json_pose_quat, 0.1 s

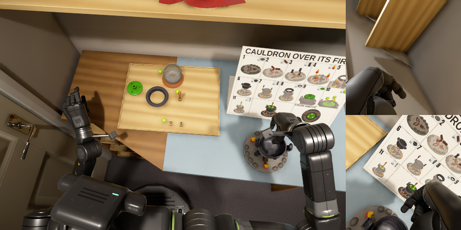R 361 -495 151, -14 2 -99, 99 -8 -14, 25, tips 15 19 125, 15 75 126, 6 43 74, -10 40 66, -22 39 60. L 521 213 154, 94 26 -24, -23 -9 -97, 22, tips 15 -21 124, 15 -72 125, 7 -43 74, -10 -40 66, -22 -39 60. Base. Camera 120 -179 927, 37 4 -93, 1 -100 -4
{"right": {"position": [0.361, -0.495, 0.151], "rotation": [0.053, -0.733, -0.677, 0.045], "gripper": 0.025, "thumb": [0.015, 0.019, 0.125], "index": [0.015, 0.075, 0.126], "middle": [0.006, 0.043, 0.074], "ring": [-0.010, 0.040, 0.066], "little": [-0.022, 0.039, 0.060]}, "left": {"position": [0.521, 0.213, 0.154], "rotation": [0.484, -0.633, 0.469, -0.380], "gripper": 0.022, "thumb": [0.015, -0.021, 0.124], "index": [0.015, -0.072, 0.125], "middle": [0.007, -0.043, 0.074], "ring": [-0.010, -0.040, 0.066], "little": [-0.022, -0.039, 0.060]}, "base": [0.000, 0.000, 0.000]}

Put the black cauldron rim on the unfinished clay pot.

{"right": {"position": [0.386, -0.445, 0.147], "rotation": [0.051, -0.712, -0.699, 0.037], "thumb": [0.015, 0.018, 0.125], "index": [0.015, 0.074, 0.126], "little": [-0.021, 0.039, 0.059]}, "left": {"rotation": [0.483, -0.634, 0.470, -0.380], "thumb": [0.015, -0.022, 0.124], "ring": [-0.010, -0.040, 0.065], "little": [-0.021, -0.039, 0.059]}}
